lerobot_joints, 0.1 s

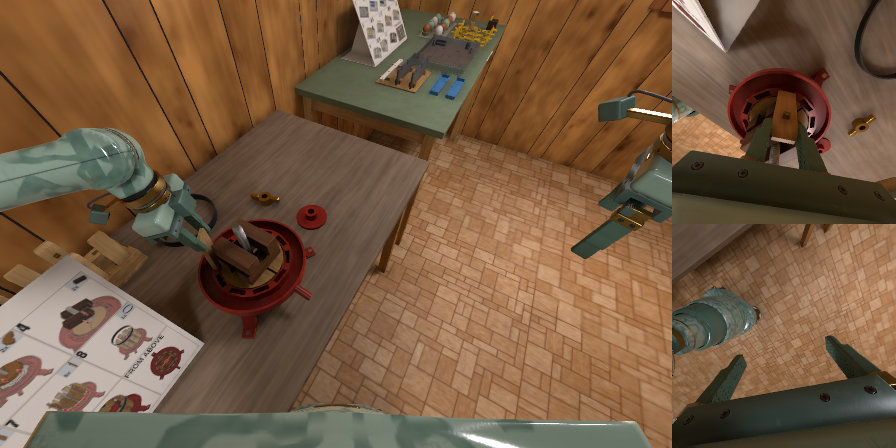R joints 103 80 -88 122 -124 119 138, 365 -371 323, 1 1 -100, 70 -71 0, 110. L joints 81 65 -90 112 111 -81 -15, 426 274 187, 4 -24 -97, 99 12 1, 33. Torso joints 381. Base. Camera 126 1 630, 61 1 -80, 1 -100 0
{"right_j1.pos": 102.7, "right_j2.pos": 80.2, "right_j3.pos": -88.4, "right_j4.pos": 122.3, "right_j5.pos": -124.3, "right_j6.pos": 118.8, "right_j7.pos": 137.6, "right_grip.pos": 100, "left_j1.pos": 81.2, "left_j2.pos": 65.1, "left_j3.pos": -90.4, "left_j4.pos": 111.6, "left_j5.pos": 111.0, "left_j6.pos": -81.3, "left_j7.pos": -14.7, "left_grip.pos": 30, "t1.pos": 381.3, "forward.pos": 0.0, "left.pos": 0.0, "turn_left.pos": 0.0}

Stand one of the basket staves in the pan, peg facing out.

{"right_j1.pos": 102.7, "right_j2.pos": 80.2, "right_j3.pos": -88.4, "right_j4.pos": 122.4, "right_j5.pos": -124.3, "right_j6.pos": 118.8, "right_j7.pos": 137.6, "right_grip.pos": 100, "left_j1.pos": 80.8, "left_j2.pos": 65.0, "left_j3.pos": -90.5, "left_j4.pos": 111.5, "left_j5.pos": 110.4, "left_j6.pos": -80.8, "left_j7.pos": -14.9, "left_grip.pos": 0, "t1.pos": 381.3, "forward.pos": 0.0, "left.pos": 0.0, "turn_left.pos": 0.0}
